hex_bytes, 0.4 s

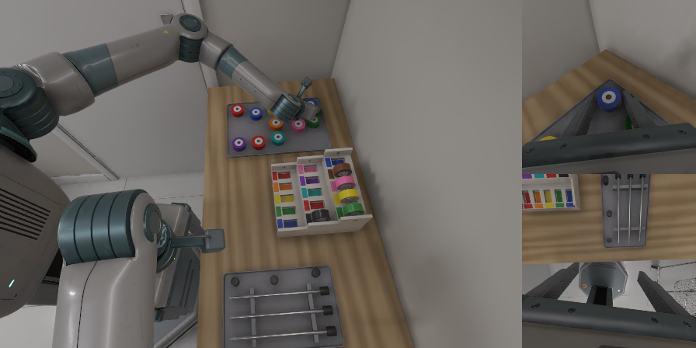R -151 495 71, 0 100 0, -11 0 -99, 128. L 162 735 697, 42 65 64, 84 0 -55, 61. Base. Camera 1556, -3 88 48, 100 3 0

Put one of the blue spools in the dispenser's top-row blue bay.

8008008008008008000007FB8027FE800800800A4F800800800
